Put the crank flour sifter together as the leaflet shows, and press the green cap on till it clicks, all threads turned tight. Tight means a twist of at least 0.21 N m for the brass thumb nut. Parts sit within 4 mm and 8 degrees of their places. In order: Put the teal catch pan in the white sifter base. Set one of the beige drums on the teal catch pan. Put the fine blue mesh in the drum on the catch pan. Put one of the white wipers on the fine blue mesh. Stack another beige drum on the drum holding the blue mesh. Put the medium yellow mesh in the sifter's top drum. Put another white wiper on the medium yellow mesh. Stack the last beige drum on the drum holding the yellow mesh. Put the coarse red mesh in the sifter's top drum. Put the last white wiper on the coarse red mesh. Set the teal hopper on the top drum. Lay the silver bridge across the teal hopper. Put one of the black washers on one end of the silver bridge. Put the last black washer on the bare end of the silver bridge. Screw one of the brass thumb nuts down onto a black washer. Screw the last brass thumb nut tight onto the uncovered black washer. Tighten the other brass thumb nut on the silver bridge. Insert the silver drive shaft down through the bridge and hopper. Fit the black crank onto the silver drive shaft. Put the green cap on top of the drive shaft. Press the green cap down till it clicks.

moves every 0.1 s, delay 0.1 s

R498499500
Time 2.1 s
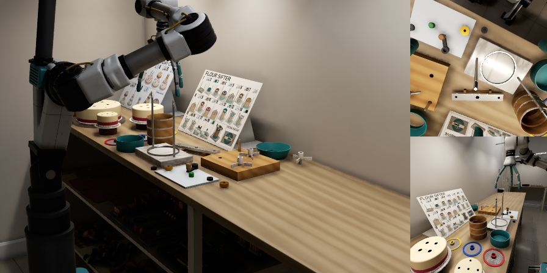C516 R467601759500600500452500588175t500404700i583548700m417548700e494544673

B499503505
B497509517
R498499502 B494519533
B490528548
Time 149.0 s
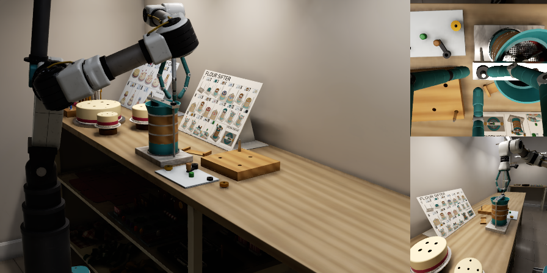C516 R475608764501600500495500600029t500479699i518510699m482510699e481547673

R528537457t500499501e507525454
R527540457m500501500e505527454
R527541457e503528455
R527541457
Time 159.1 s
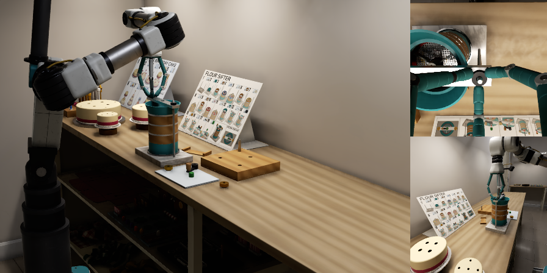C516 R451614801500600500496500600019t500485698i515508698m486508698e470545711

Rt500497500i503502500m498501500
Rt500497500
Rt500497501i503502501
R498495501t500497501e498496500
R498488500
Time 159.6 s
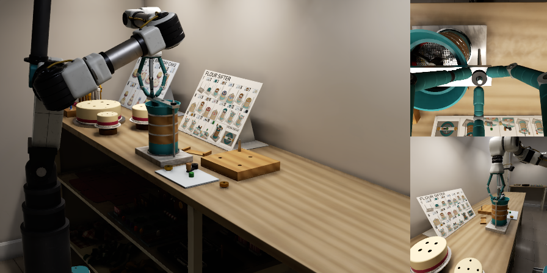C516 R451615801500600500496500600024t500482698i517509698m484509698e470545711

R499474499500499500500m499501500
R500460496500496500500t500497500i501501500m496502500
R505455484500488500500t500494501i504503501m493504501
R508459471500477500500e507490474
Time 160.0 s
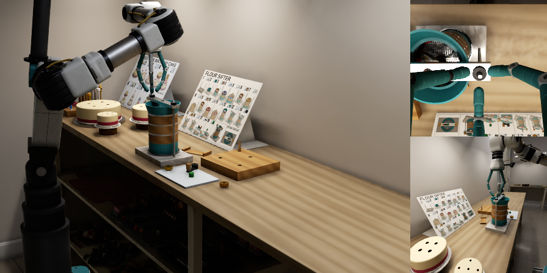C516 R451608800500600500494500600029t500479699i519510699m483510698e469542711

R513478456500467500500e518501462
R516498447499461500500t500498500e526515454
R517517443499458500500t500499500i501500500m499500500e530526451
R517526443499457500500e529532449
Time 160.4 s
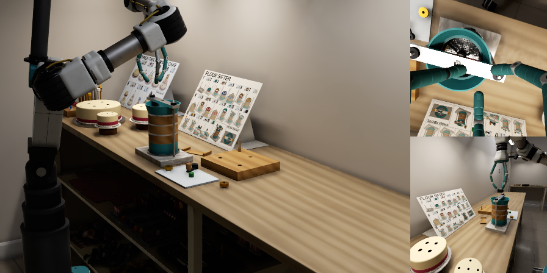C516 R455599788500600501462500593039t500474700i522513700m477513699e473541699

R516530444499457500500e527534448
R516530444499458500500
R516530445499458500500
R516532446499458500500
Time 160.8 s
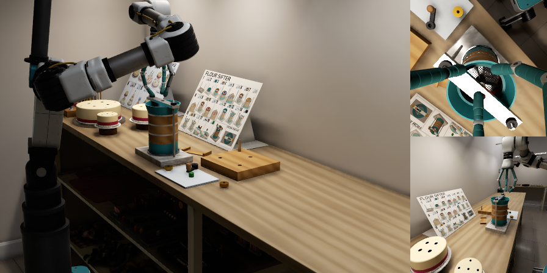C516 R461608768500600501422500563040t500473700i523513700m477513699e482552681

R515536449499460500500
R514541452499463500500
R511548460499470500500e504541455
R508554469499476500500e501538464
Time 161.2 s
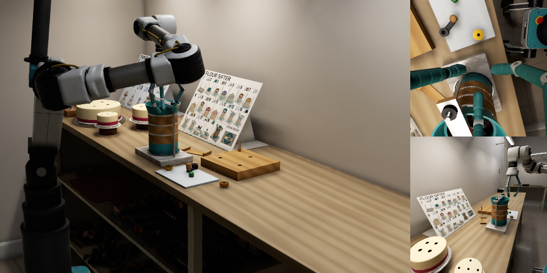C516 R467620750500600500402500520040t500473700i523513700m477513699e487566663

R505560481499485500500
R502563491500491500500
R500561496
R499556499500499499500
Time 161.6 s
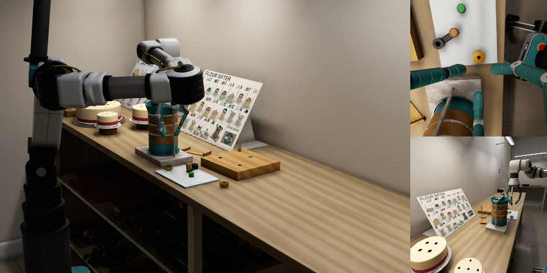C516 R470640742499600500400499498040t500473700i523513700m477513699e487579653

R498543500
R498530501
R499515501
hold
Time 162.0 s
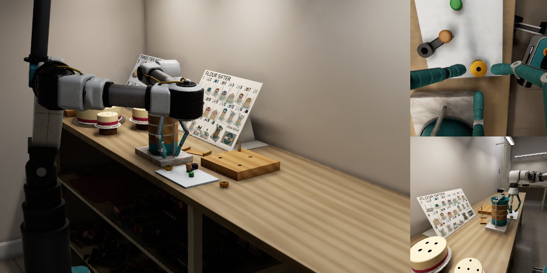C516 R470656741500600500400500497040t500473700i523513700m477513699e487590652

hold
hold
R498504501
R498509501
